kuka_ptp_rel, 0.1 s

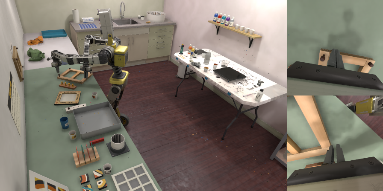R joints 96 -10 -107 101 -94 60 29, 272 154 59, 2 21 -98, -99 12 0, 10. L joints 82 10 -87 43 82 -83 26, 606 116 59, 5 0 -100, -12 -99 0, 0. Torso joints 439. Base. Camera -582 1846 1097, 11 -82 -56, -98 -18 6

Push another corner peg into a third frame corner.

R: PTP_REL {A1 0.96, A2 1.37, A3 0.79, A4 1.50, A5 0.75, A6 0.51, A7 -0.17}
R: GRIP(49.6)
L: PTP_REL {A1 1.85, A2 1.93, A3 -2.34, A4 3.16, A5 2.55, A6 -0.03, A7 1.31}
SET_torso({t1 -3.6})
